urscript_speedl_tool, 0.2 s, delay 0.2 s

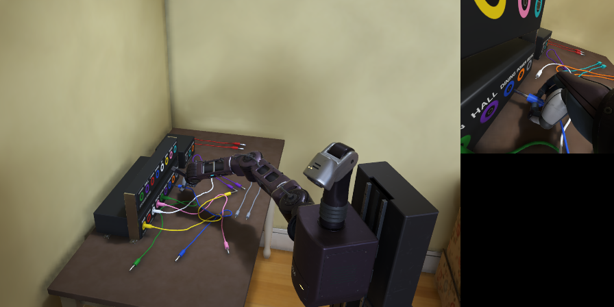R -190 1023 1549, -44 89 10, 22 0 98, 3, tips 15 27 90, 15 49 92, 5 38 52, -9 36 47, -19 35 42. Base. Camera 1054, 1 48 88, 100 -1 0

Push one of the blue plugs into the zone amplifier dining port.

speedl(in_tool([-0.001, 0.004, -0.010, 0.00, 0.00, 0.00]), a=5)
rq_move(255)
set_thumb([0.000, 0.000, 0.000])
set_index([0.000, 0.000, 0.000])
set_middle([0.000, 0.000, 0.000])
set_ring([0.000, 0.000, 0.000])
set_little([0.000, 0.000, 0.000])
set_base([0.000, 0.000, 0.00])
